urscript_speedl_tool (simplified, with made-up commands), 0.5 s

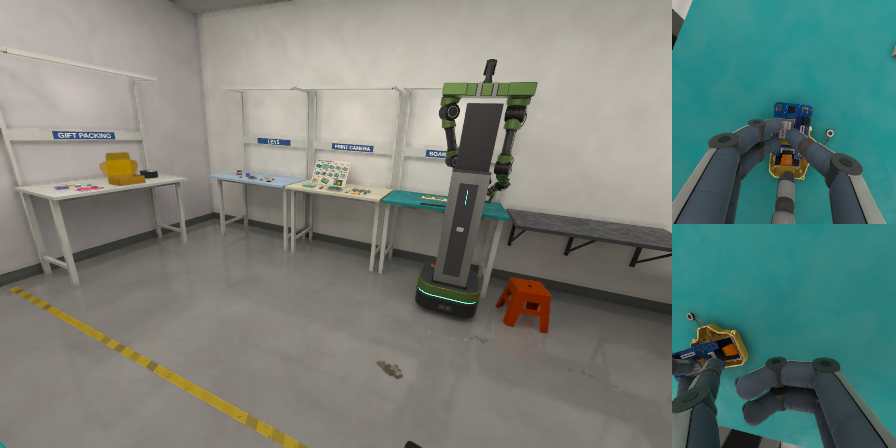R 1329 536 2390, -22 98 3, 92 22 -31, 39, tips 0 -77 145, 12 -22 97, -12 -22 97. L 1210 521 2413, -31 95 3, 12 1 99, 3, tips 0 10 146, 12 -10 147, -12 -10 147. Base. Camera 1369, 2 31 95, 100 -5 0

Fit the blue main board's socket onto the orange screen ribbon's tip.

right: speedl(in_tool([0.000, 0.000, 0.001, 0.00, -0.02, 0.00]), a=5)
right: rq_move(181)
right: set_thumb([0.000, 0.004, 0.002])
right: set_index([0.000, 0.000, 0.000])
right: set_middle([0.000, 0.000, 0.000])
left: speedl(in_tool([-0.002, 0.000, 0.010, 0.00, -0.07, 0.00]), a=5)
left: rq_move(254)
left: set_thumb([0.000, 0.000, 0.000])
left: set_index([0.000, 0.000, 0.000])
left: set_middle([0.000, 0.000, 0.000])
set_base([0.000, 0.000, 0.000])
